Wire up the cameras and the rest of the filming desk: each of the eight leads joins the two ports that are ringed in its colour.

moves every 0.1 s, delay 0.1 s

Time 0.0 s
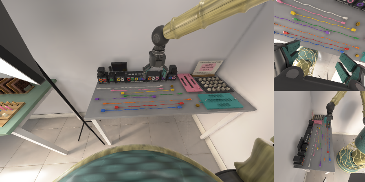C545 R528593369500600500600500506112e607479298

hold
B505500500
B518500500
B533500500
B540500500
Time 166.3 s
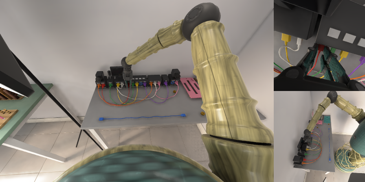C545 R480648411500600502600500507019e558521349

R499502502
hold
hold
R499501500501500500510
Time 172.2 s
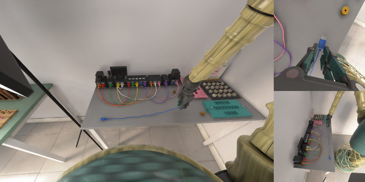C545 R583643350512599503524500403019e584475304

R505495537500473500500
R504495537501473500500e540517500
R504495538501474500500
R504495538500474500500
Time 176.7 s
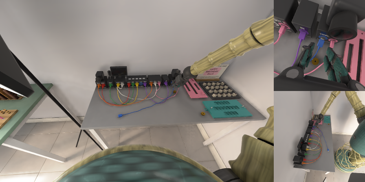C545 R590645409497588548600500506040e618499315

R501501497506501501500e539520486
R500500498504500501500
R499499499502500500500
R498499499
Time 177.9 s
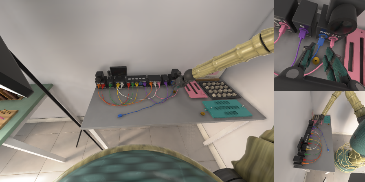C545 R589647409495586551600504503029e627505311

R497511510495503504500
R499511508
R499509506500501500500
R501506502
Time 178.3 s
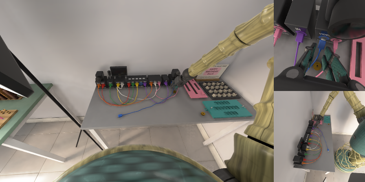C545 R589652412493589546600508499029e608500321

R502503501
hold
hold
hold
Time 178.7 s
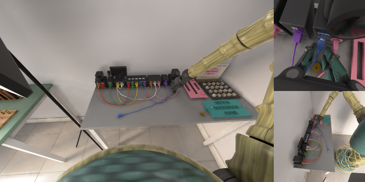C545 R588654413493588546600508499029e613503321

R501500499500500500471
R501501500
hold
hold
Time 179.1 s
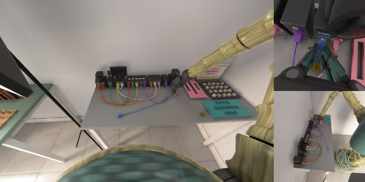C545 R588654413493588546600508499019e613503321

hold
hold
hold
hold
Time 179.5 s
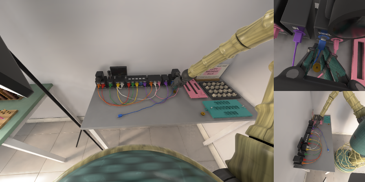C545 R588654413493589546600508499019e612503322

R499497501
hold
hold
R499497503499500499500e524510493
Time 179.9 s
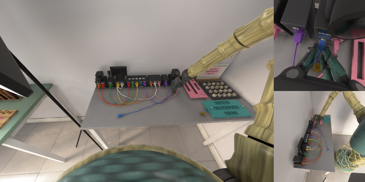C545 R588654413494589546600508498019e610502322

R500496502496498498500e560527482
R501495501493496499500e558529482
R502494501492495499500e534521490
R499494501491496497500e519516496
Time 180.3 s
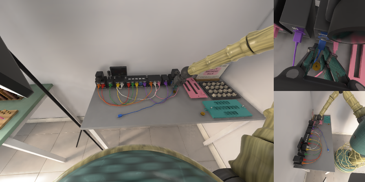C545 R588653413494593537600506501019e625510318

R498494502491497496500e509512501
R499494502492497496500e504509503
R500495502494497497500
R500497501497497499500
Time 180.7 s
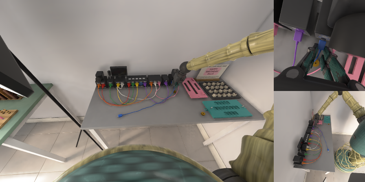C545 R589650413499597523600500504019e631516318

hold
R499498501500500500500
hold
hold
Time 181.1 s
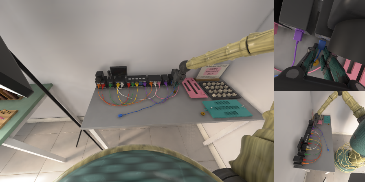C545 R589650413499598520600500506019e631517318

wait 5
R499499503
R499499504
R499499505
R499500506
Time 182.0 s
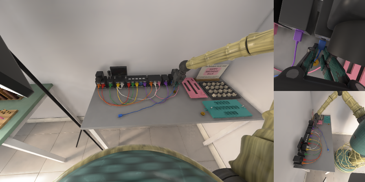C545 R589650414499598520600500506019e631518319

R499500507
R499500508
R499500509
R499500510
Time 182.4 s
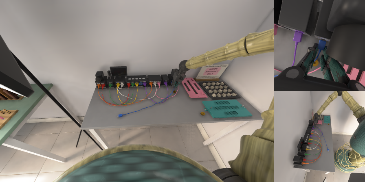C545 R589650415499598520600500506019e631518320

R499500509
R499500501500500500500
R499500500501500500500
hold
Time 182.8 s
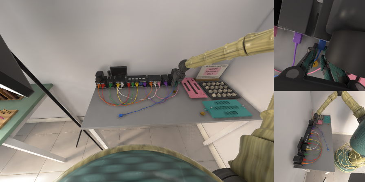C545 R589650416499598519600500506019e631518320

hold
hold
hold
R498500500502499500510
R498498499502499500508
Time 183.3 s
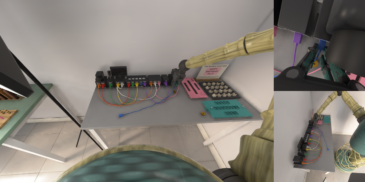C545 R589650415499598520600500506019e630518320

R498488496
R500476493500500500513
R498467487500499500500e510485479
R494467479499496500500
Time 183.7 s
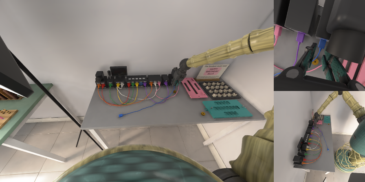C545 R589645414499598521600499507033e631514316

R484478468498487500500
R473491460498478500500
R462500458498474500500e511500488
R455503461497472499500e504502498
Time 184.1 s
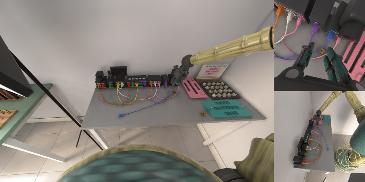C545 R582635401495598519597500525041e637509306

R449504466497472499500e495502507
R444504470497472499500e487501514
R442504471497472499500e482501519
R442504471498472499500e479501522
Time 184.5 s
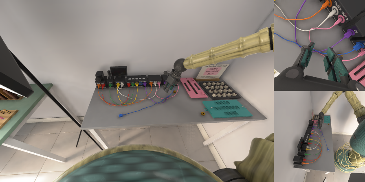C545 R561636385491599513578499562041e635509308

R442504472498472499500e476501524
R442504472498472498500e472501525
R442504472498472498500e468502526
R442504472498472498500e465501526
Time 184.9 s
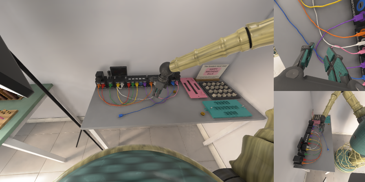C545 R536638373490599506546499589041e623508318

R442504472499472499500e461502526
R442504472499472499500e458502526
R443504472499472498500e455503525
R443505472500473498500e452504524
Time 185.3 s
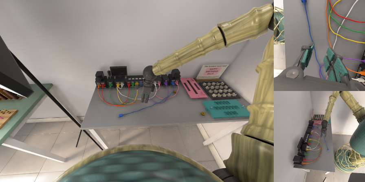C545 R512640360492600501505500600041e606508329

R443504472500477499500e450503521
R445504472500481499500e449502518
R453507474500489500500e453502513
R462510478e459501509
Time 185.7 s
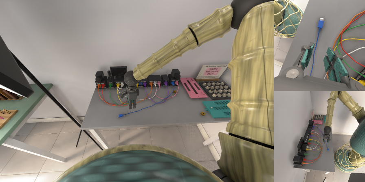C545 R487641348496600499470500595041e583509338

R473511485e469503507
R483510490e480505506
R492507495e490504504
R497504498
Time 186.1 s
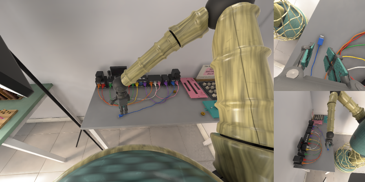C545 R475646340496600498467500594041e569509341

hold
hold
hold
hold
hold
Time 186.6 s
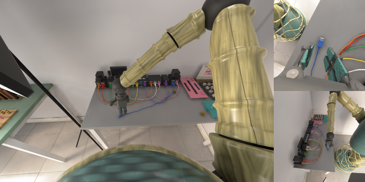C545 R474647340495600498467500594041e567510342

hold
hold
R500501500
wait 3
R501508499500499499486
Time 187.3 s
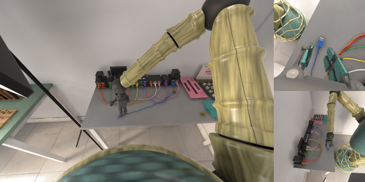C545 R474647340495600498467500594041e567510342

R502517500
R501521500501500499500
R500519500
R500514499e493509505
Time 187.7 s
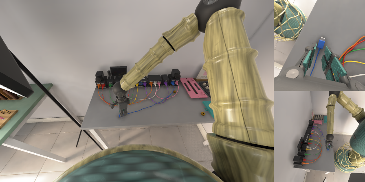C545 R475655340497600499466500594027e563512343

R500508500e498507504
R500505500
hold
R500501499
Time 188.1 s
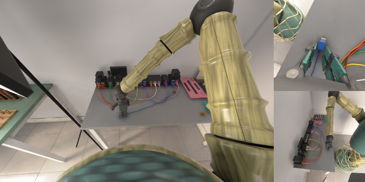C545 R474658340497600499466500594027e561515345

R501500500500500500472
hold
hold
hold
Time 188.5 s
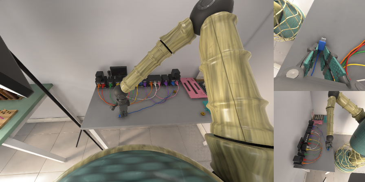C545 R475658340497600499467500594019e561515345

hold
hold
R501488502
R502475505
R505468509500501500500e523488490
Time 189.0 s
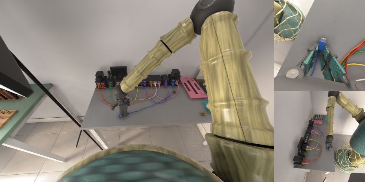C545 R475656340497600499466500594019e562513344

R508468513499505500500e526489490
R512477520499514500500e522490491
R514487525500522500500e515491492
R515493528500526499500e511493493
